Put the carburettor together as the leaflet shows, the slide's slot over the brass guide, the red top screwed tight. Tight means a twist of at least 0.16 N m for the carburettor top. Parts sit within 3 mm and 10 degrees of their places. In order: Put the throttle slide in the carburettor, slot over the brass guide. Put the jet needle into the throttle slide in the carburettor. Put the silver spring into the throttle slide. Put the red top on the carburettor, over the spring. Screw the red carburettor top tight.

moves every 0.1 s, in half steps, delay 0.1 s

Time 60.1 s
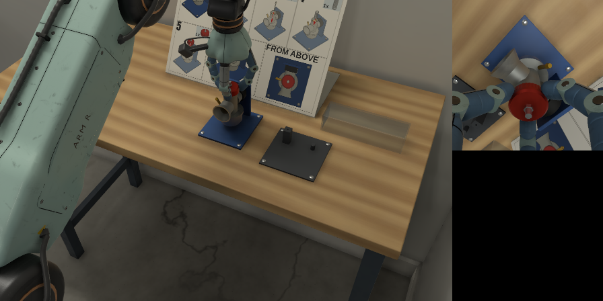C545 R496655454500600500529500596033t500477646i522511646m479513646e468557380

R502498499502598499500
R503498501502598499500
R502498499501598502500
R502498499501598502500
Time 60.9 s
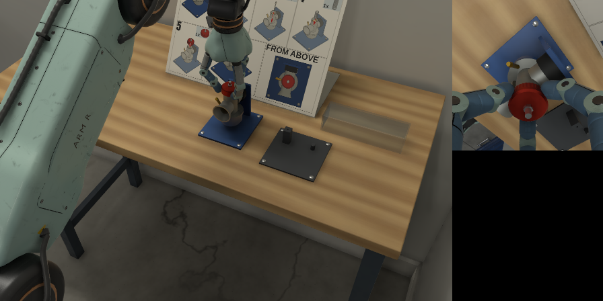C545 R496655454500600500598500481033t500476646i522511646m479512646e468557380

R502498499500552500500
R501498497500540500500
R501498497500538500500
R501498497500538500500t500513495i481494492m516491493
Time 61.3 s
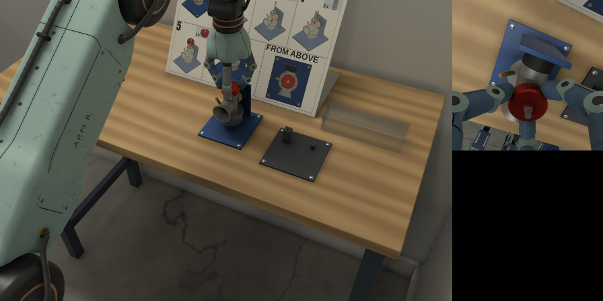C545 R496655454500600500582500443033t500476646i521511646m478512646e468557380

R502498499500538500500t500515494i479493490m517490491
R502498499500538500500
R501498497500536500500i478494490m517488491
R503498497500528500500t500514494i478495490
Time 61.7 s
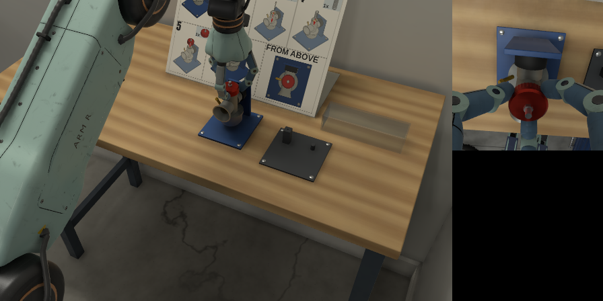C545 R496655454500600500560500420033t500477646i522510646m480514646e468557380

R503498497500520500500
R501498497500514500500i477496490m515486492
R501498497500512500500
R500500500500496500500i476497490m515485492
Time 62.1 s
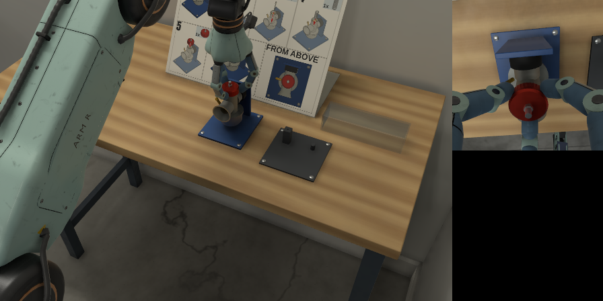C545 R496655454500600500546500411033t500476646i523509646m480514646e468557380

hold
hold
hold
hold
Rt500508497i488497495m509491496
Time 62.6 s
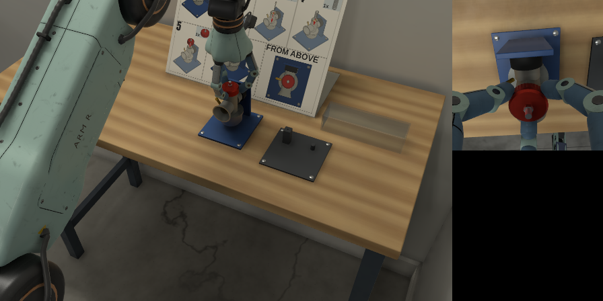C545 R496655455500600500548500412033t500476646i523510646m479514646e468557380

Rt500501500i499500500m501499500
R501498497t500498500i502501500m498501500
Rt500496500i503502500m496502500
Rt500491500i507506500m492504500
R500496500t500490500i506506500m493503500
R500488500t500493500
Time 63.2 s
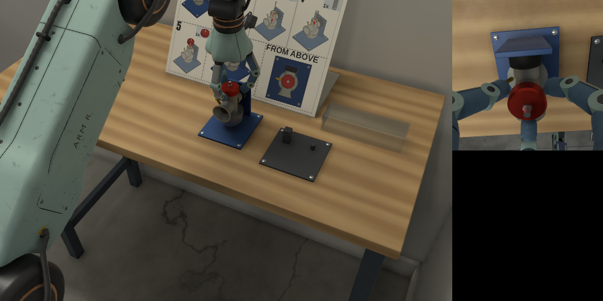C545 R497655454500600500548500412046t500469647i528514647m474517647e468556380

R498480501t500498500i501502500m498500500
R500464500i500501500
R500448500
R498430494
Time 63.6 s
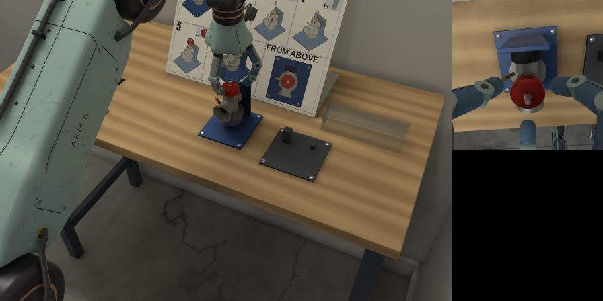C545 R497649454500600500548500412053t500465647i530517647m470517646e468555379

R492420486
R485420467
R478430451
R475448443
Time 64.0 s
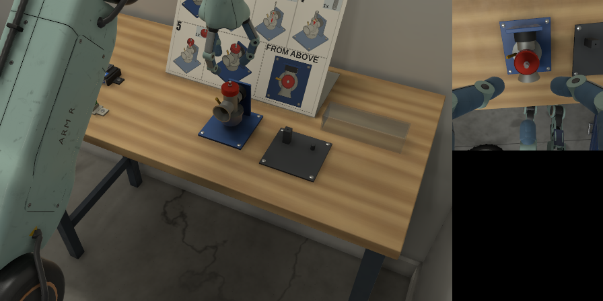C545 R494633449500600501548501412053t500465647i530517647m470517646e465546373

R476466447
R482480462
R488488477
R495494487
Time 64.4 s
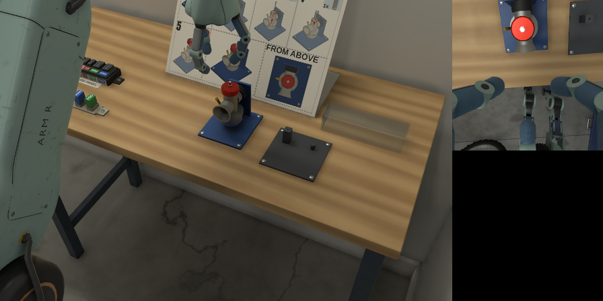C545 R490626439500600501548501412053t500465647i530517647m470517646e461535363

hold
R500500500
hold
hold
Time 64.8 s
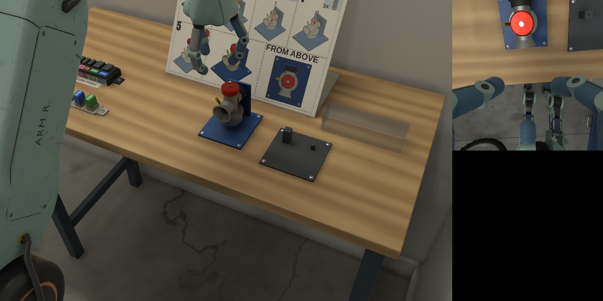C545 R489625438500600500548500412053t500465647i530517647m470517646e461534361

hold
hold
hold
hold
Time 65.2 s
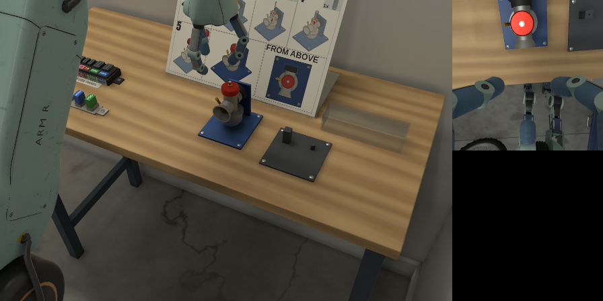C545 R489625438500600500548500412053t500465647i530517647m470517646e461534361

hold
hold
hold
hold
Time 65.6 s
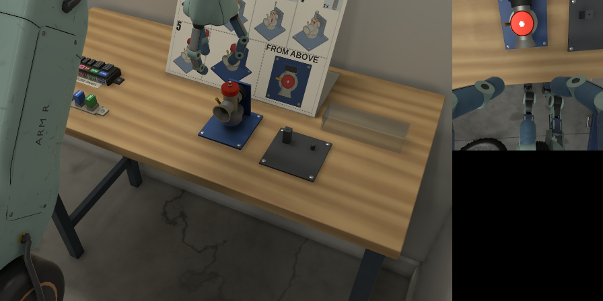C545 R489625438500600500548500412053t500465647i530517647m470517646e461534361

done
